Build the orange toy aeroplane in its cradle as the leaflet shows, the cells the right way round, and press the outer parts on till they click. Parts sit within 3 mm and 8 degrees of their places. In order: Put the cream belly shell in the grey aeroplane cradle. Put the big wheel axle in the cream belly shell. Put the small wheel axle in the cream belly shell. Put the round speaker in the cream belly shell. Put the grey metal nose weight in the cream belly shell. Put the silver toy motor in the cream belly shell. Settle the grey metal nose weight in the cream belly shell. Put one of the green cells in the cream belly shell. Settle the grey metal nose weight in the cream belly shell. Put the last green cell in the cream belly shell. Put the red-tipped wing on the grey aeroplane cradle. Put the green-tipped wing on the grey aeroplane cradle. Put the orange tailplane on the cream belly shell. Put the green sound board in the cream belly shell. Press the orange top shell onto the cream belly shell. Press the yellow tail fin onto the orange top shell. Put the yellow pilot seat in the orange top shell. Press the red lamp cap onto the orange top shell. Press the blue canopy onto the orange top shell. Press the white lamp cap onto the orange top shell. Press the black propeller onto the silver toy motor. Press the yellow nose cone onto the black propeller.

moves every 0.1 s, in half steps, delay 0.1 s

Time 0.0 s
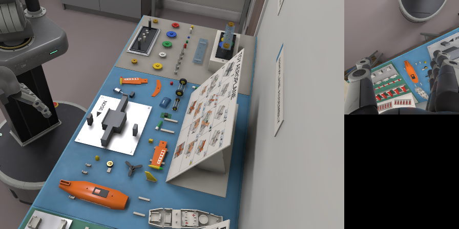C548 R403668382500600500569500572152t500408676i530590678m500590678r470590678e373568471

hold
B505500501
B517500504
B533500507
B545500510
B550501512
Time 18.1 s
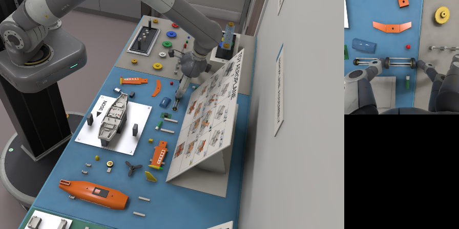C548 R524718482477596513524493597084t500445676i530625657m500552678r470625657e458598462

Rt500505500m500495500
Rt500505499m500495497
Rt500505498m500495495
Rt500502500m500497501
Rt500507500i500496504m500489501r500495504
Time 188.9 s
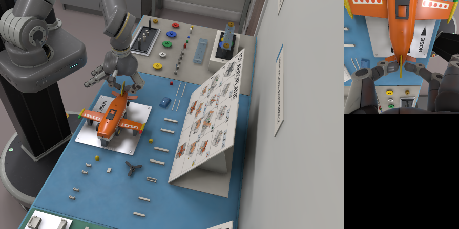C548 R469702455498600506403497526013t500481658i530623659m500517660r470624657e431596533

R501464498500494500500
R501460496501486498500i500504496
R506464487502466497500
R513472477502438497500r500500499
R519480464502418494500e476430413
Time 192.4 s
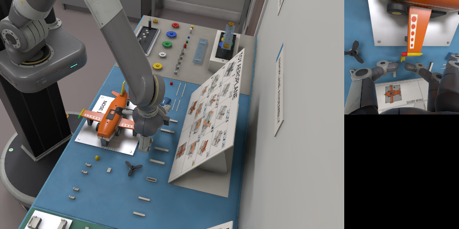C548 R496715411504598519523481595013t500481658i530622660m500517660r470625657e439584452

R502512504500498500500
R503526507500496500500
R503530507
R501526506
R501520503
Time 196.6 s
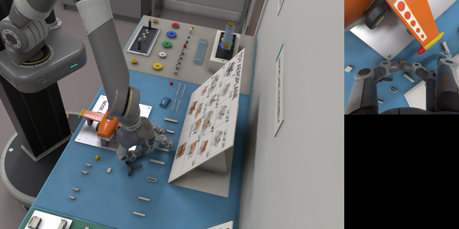C548 R489722399517598510585481549000t500487657i530603673m500509660r470595676e440584452

R497502501
hold
hold
hold
Rt500502499i500502499m500497498
Rt500499500i500501500m500499500
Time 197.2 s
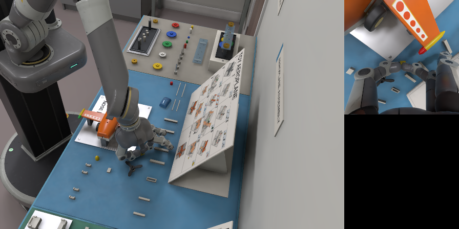C548 R489722399517598510585481549000t500487657i530603673m500509660r470595676e440584452

R500500500500502500500t500498500m500501500
Rt500497500m500503500
Rt500496500i500499500m500504500
Rt500492500i500506496m500510500r500508496
Rt500492500i500513491r500516491
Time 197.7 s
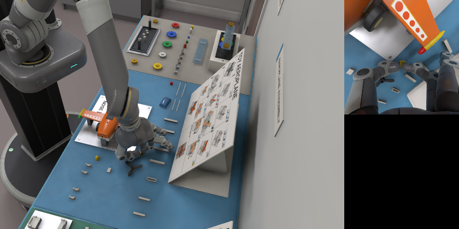C548 R489722399517598510586481548004t500484658i530603673m500511660r470595676e440584452

Rt500492501i500515489r500517491
Rt500494501i500513490r500516490
Rt500495501i500510492r500514490
Rt500495501i500507494r500511491
Rr500508493
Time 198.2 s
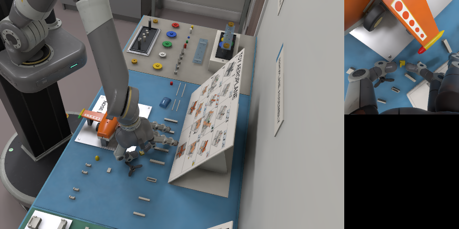C548 R489722399517598510586481548021t500476657i530622660m500520660r470618662e440584452

R500492500t500497502i500502498
R498480499
R498470499502508501500t500501502r500501499
R500466500504526501500t500504500
R498466499512548500500e494490520
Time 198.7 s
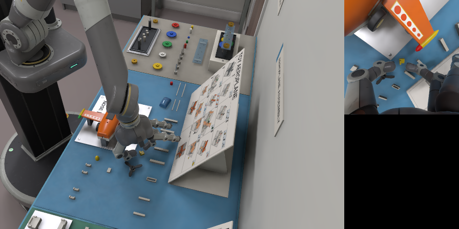C548 R489717399517598509588481543023t500474659i530624657m500520660r470624657e438582454

R497466498519570500500e499494521
R496468495522584503500
R493472493524590504500
R490482489526592505500
R490496489528590504500
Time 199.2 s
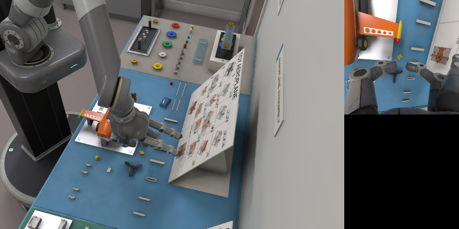C548 R488709398523597512595480478020t500477658i530624657m500520660r470624657e437581458

R493510488528582504500e525518498
R497520493526572505500
R503524499518554505500
R503520502511532502500
R502514501504516501500
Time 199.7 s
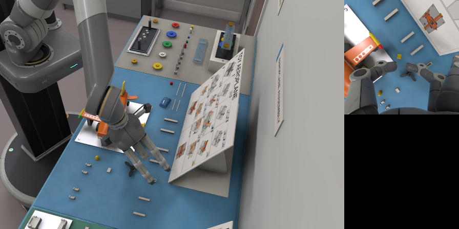C548 R487712396529594516555498417020t500477658i530624657m500520660r470624657e443585458

R500506500503506499500
hold
hold
hold
R502514504
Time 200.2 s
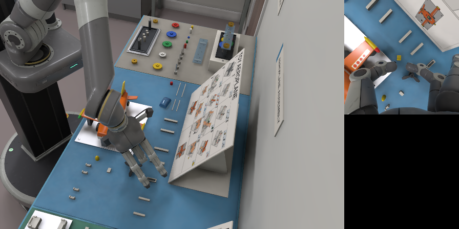C548 R487714396530594517549500413020t500477658i530624657m500520660r470624657e444586457

R503528507
R506530506499498502500
R507524504
R505518503
R503512502
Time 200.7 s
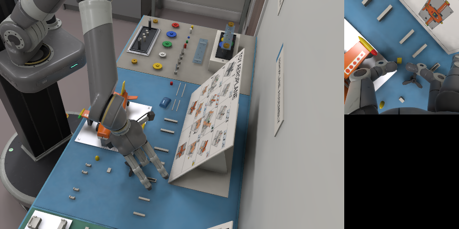C548 R488720398529594517550500413020t500477658i530624657m500520660r470624657e447589456

R503506502
hold
hold
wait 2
Rt500504500m500495500
hold
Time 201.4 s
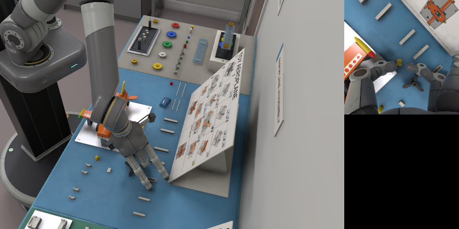C548 R489722398529594517550500413020t500477658i530624657m500520660r470624657e448589456

Rt500504500m500495500
Rt500504500m500495500
Rt500504500m500495500
Rt500504499m500495500
Rt500505499m500495500
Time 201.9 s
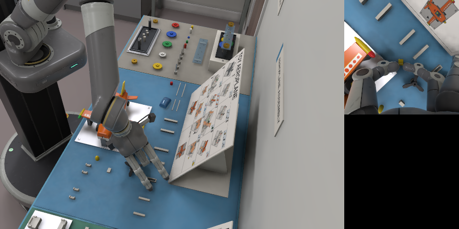C548 R489721398529594517550500413007t500483659i530624657m500512661r470624657e448589456

Rt500501498i500499501m500497498r500499501
Rt500502498i500495504m500495496r500496503
Ri500493506r500494505
R500496500t500504498i500492506m500495497r500494505
R500486500i500492506m500494498r500494505
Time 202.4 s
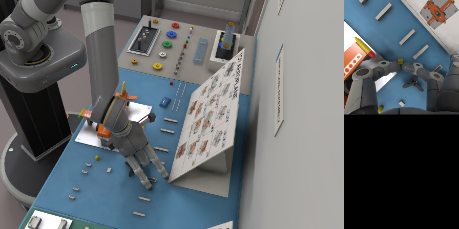C548 R489721398529594517550500413005t500483658i530619661m500511659r470620660e448589456

R499468502501510503500t500505498i500492506r500493505
R497452505505524508500i500492505m500492497r500492506e493484536
R491444511509542515500t500505497i500492505m500492496r500492505
R488444518511560524500t500506497i500492505r500492505
R481448526511572527500i500492505r500492505
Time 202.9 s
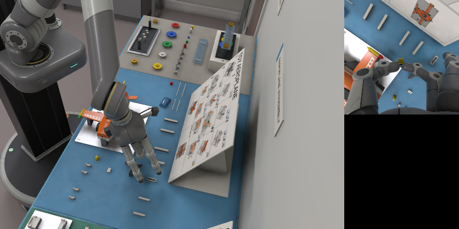C548 R487710400525596514527507404005t500483658i530608669m500511660r470610668e446585463

R475458531509576527500i500492505r500492505e504498579
R473466535506578528500i500492504r500492504e512508584
R470472538504580527500i500494503r500492504e515518586
R470478538501582524500i500496502r500493504e520528587
R468484539498582525500e526538589
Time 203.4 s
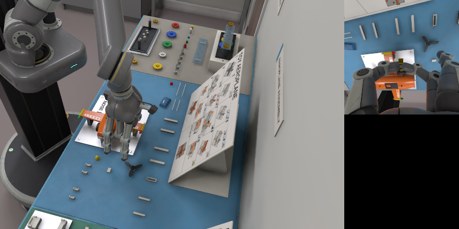C548 R479699410508599506445510417004t500483658i530597676m500511660r470597675e447587490

R468486541496580524500e530550589
R465490542493580522500
R465494542491580521500
R463496545490580520500
R463500543487574516500
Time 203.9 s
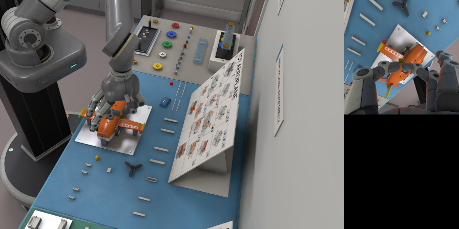C548 R469696421491600499402491480004t500483658i530596676m500511660r470595677e454603515

R467504540487560513500
R473506530491544511500
R481510518496528507500
R489510510498514503500
hold
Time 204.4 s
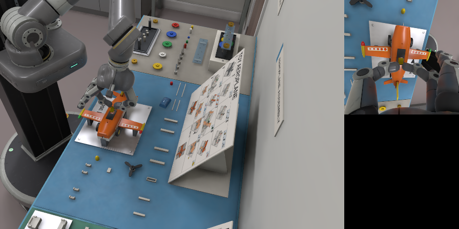C548 R463698428483599496403484518004t500483658i530596676m500511660r470595677e456615527

R499500502501500503500
hold
hold
R501504498501500498500
R502508497
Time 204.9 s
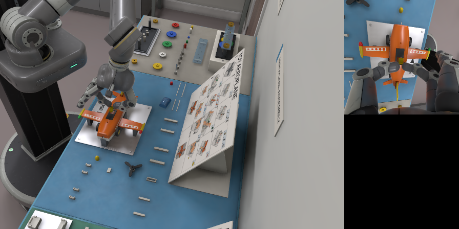C548 R462698429482598496403483518004t500483658i530596676m500511660r470595677e456616527

R499508497
R500506500500498500500
hold
hold
R502502497
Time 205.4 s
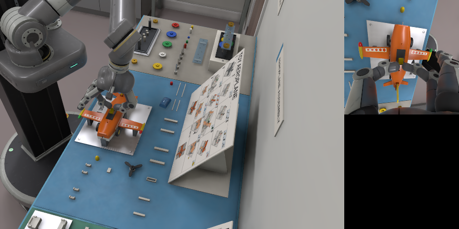C548 R462700428483598497403483518004t500483658i530596676m500511660r470595677e457616527

R504502493
hold
hold
hold
R500504500
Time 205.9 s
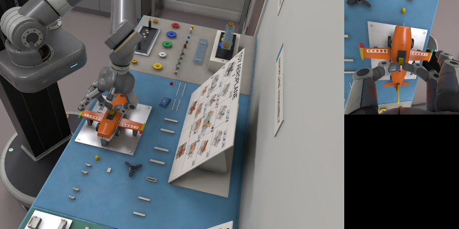C548 R463700428483598497403483517004t500484658i530596676m500511660r470595677e457617526

R499504502
R499506502
hold
R500502500
hold
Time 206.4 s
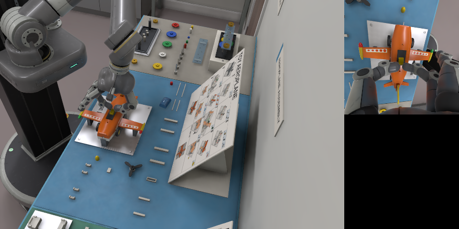C548 R463701428483598496403484518005t500484658i530596676m500512660r470595677e457617526

Rt500505498i500499500m500491495
Rt500504498m500493496
Rt500501500m500497499
Rt500499500i500501500m500501500
Rt500498500m500502500
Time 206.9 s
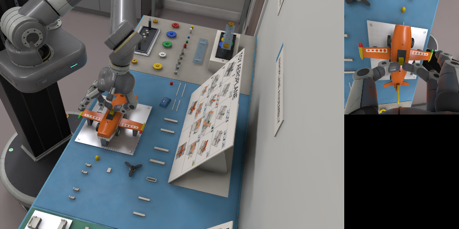C548 R463701428483598496403484518005t500484658i530595676m500511660r470595677e457617526

Rt500496500m500504500
Rt500495500m500505500
Rt500497500i500514492m500506500r500515492
Ri500517490m500504500r500517491
Ri500517490m500502500r500517490
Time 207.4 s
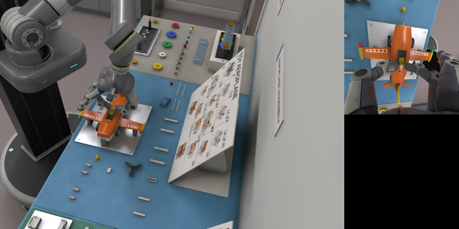C548 R463701428483598497403484518015t500479658i530602673m500517660r470601674e457617526

Ri500516489r500513490
Ri500513490r500510492
Rr500511491
Ri500505496
R500496500i500504496r500505496
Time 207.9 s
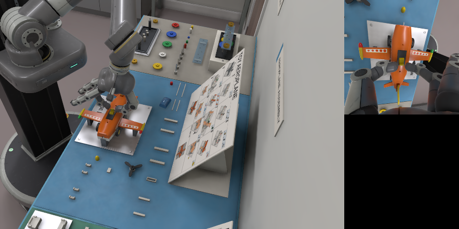C548 R463701428483598497403484518016t500479658i530622660m500518661r470622659e457617526

R500490500i500503497
R500488500
R500492500
R500496500
hold
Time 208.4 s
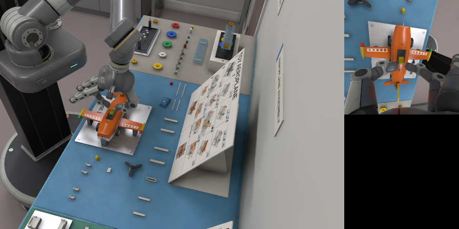C548 R463699428483598496403484518016t500479658i530625657m500518661r470625657e456616526

hold
hold
R498502506477500499500t500499500m500502500
R497502512453498495500e455596616
R498500518447498494500e439616627
R498502511449498493500
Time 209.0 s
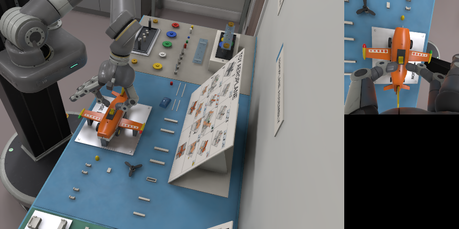C548 R463699430485594470402491520018t500478658i530625657m500520661r470625657e448632545

R498504506457498496500
R497502508466498497500
R499504502478498497500
R499510494
R498512492497500501500
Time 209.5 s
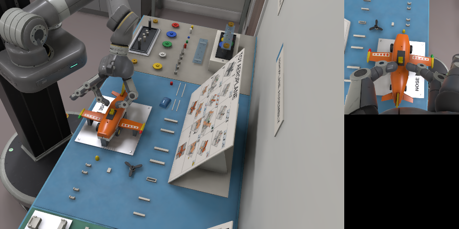C548 R462700430489584446402500520019t500478658i530625657m500520661r470625657e437656559

R497512493
R498508496
hold
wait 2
Rt500506499m500494499
hold
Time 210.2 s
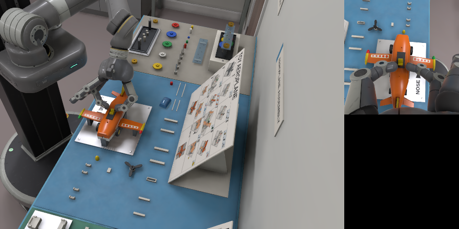C548 R462702429489583446402500520019t500478658i530625657m500520661r470625657e438657559

hold
Rt500504500m500495500
Rt500498500m500496500
Rm500496500
Rt500500499i500499501m500499499
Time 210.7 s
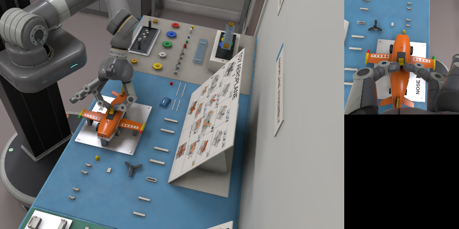C548 R462702429489583446402500520007t500483658i530625657m500513660r470625657e438657559

Rt500503498i500495504m500498498r500497503
Rt500503499i500493506m500498498r500494505
Rt500503499i500492506m500497498r500493506
Rt500503499i500492506m500496498r500494505
R500496500t500504499i500492506m500495498r500492506
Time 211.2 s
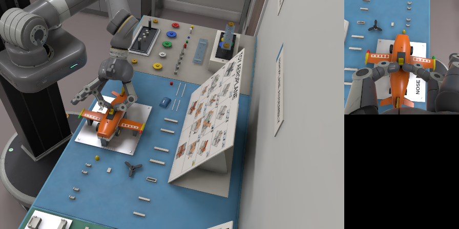C548 R462702429489583446402500520005t500483657i530619662m500512659r470620661e438657559

R500492500i500492505m500494497r500492506
R500488500t500505498i500492505m500493497r500492506
R498486499506500502500i500492505r500492505
R499484497527502503500i500492505e552446457
R502482494547504505500i500492505r500497502e589428422
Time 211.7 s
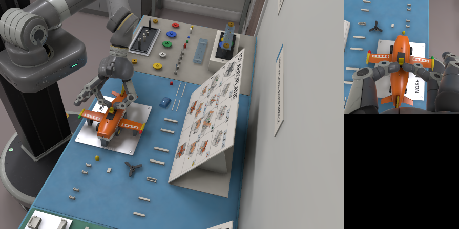C548 R462699429488584447402499520005t500484658i530607670m500512659r470609669e439654558

R503486492552502505500i500491504r500496502e586404401
R502492494552502505500r500495503
R501498496543502504500i500495502r500497502
R502502494534502503500r500497501
R501506498521502501500
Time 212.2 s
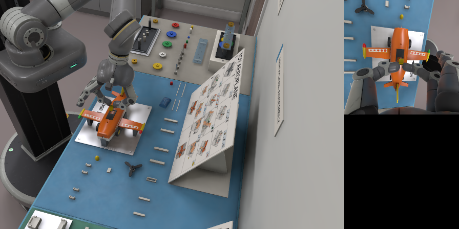C548 R462697429483598488403486519005t500484658i530596675m500512660r470602673e457628534

R500508500507500500500
Rr500497501
Rr500495502
hold
hold
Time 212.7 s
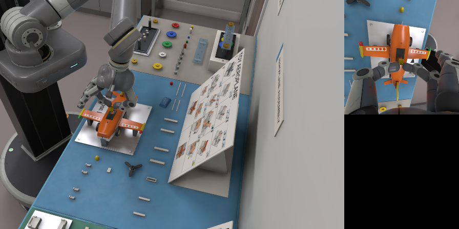C548 R462698429482598497403483518005t500484658i530595676m500512660r470598675e459623528

R501504498
R501508498
R503510499
R502508501
R500504500
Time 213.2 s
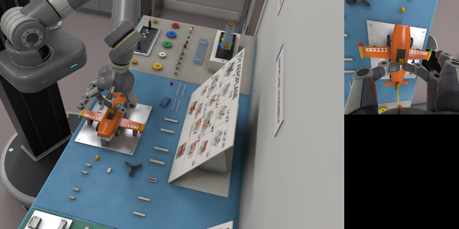C548 R463700428482598497403483518005t500484658i530595676m500512660r470595676e460624528

hold
R501500496
R503500492
hold
R502502497
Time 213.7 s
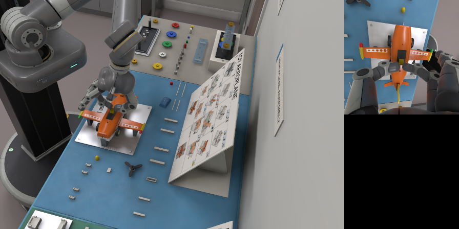C548 R463700428482598497403483518005t500484658i530595676m500512660r470595676e460624527

R501504498
R500506500
R499506502
R498508503
hold
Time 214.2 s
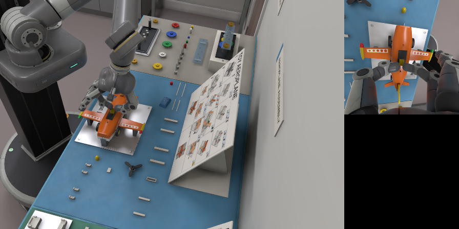C548 R463700428483598497403483518005t500484658i530595676m500512659r470595676e461625527

hold
hold
Rt500503499m500496499
Rt500500501m500499500
Rt500498500m500501500
Rt500497500m500503500
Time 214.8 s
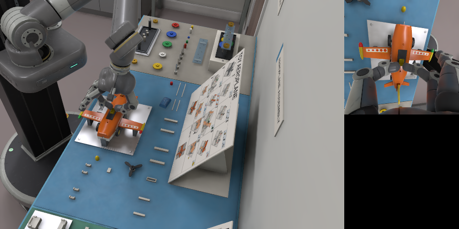C548 R463701428483598497403483518005t500484658i530595676m500512660r470595676e460625528

Rt500495500m500505500
Rt500497500m500504500
Ri500513493m500503500r500513493
Ri500520489m500502500r500517491
Ri500520488r500517490
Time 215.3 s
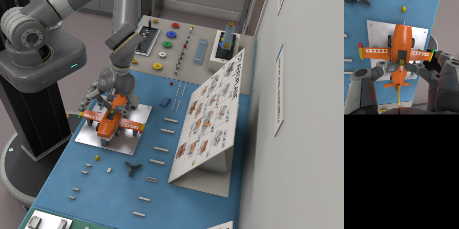C548 R463701428482598497403483518013t500480658i530597675m500516660r470597675e461625528

Ri500518488r500516489
R500496500i500512491r500513490
R500492500r500511492
R500490500i500503497
R498490499i500502498
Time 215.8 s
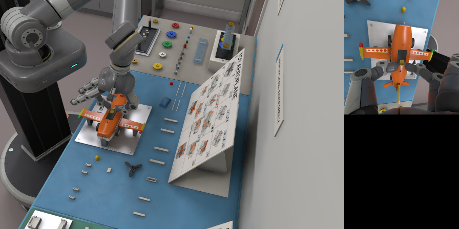C548 R463700428483598497403483518015t500480658i530622659m500518660r470623658e460624528

R500494500i500503497r500501499
R500498500i500504496
hold
hold
Ri500505496e496490499
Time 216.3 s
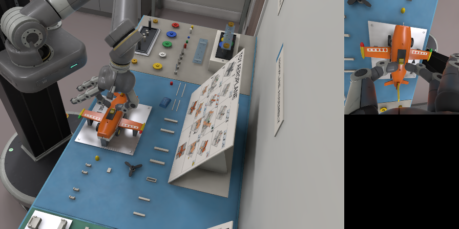C548 R463699428483598497403483518015t500479658i530622660m500518660r470625657e460624528

Re486468496
Ri500503497e477450492
Re473444490
Re473444487
R500498500e472444484
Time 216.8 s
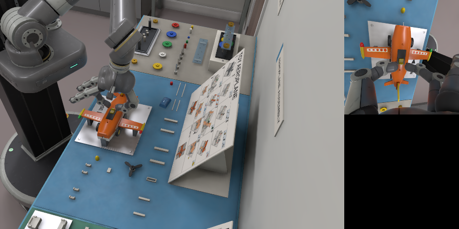C548 R463699428483598497403483518015t500479658i530625657m500518660r470625657e456614526

Re470446483
Re470450480
Re469450478
Re469452475
Re469454475
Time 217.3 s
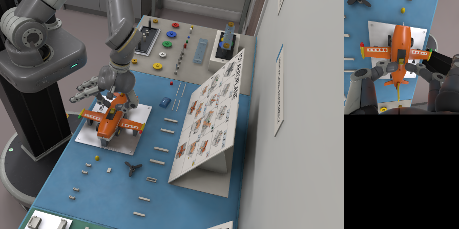C548 R463699428482598497403483518015t500479658i530625657m500518660r470625657e448599520

Re468456472
Re468456469
Re469458468
Re469462468
Re470464466
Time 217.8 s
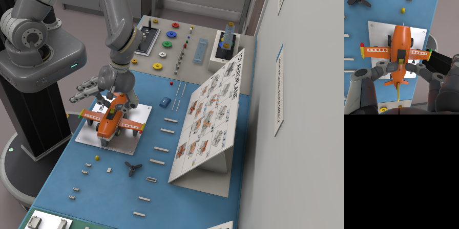C548 R463699428483598497403483518015t500479658i530625657m500518660r470625657e439587511

Re468466465
Re469468463
Re469472463
R500500500e471474464
Re472476463
